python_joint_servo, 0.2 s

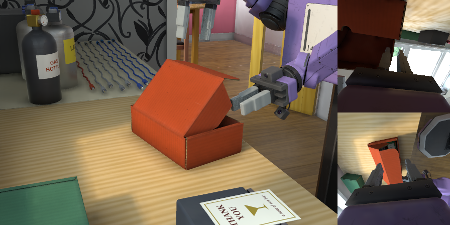R joints 132 36 70 99 -29 -107 1, 494 -129 967, 14 0 -99, -99 0 -14, 62. L joints 116 19 52 132 -124 -111 164, 497 49 840, 97 -3 -24, 3 100 3, 22. Torso joints 570. Base. Camera 1050 607 1119, -51 -78 -36, -84 55 0
right.servo_j([2.297, 0.637, 1.230, 1.720, -0.514, -1.860, 0.014])
right.gripper.move(0.062)
left.servo_j([2.025, 0.338, 0.906, 2.305, -2.170, -1.945, 2.855])
left.gripper.move(0.022)
torso.move(0.570)
base.move(0.000, 0.000, 0.000)

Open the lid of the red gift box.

left.servo_j([2.017, 0.326, 0.870, 2.207, -2.255, -1.820, 2.796])
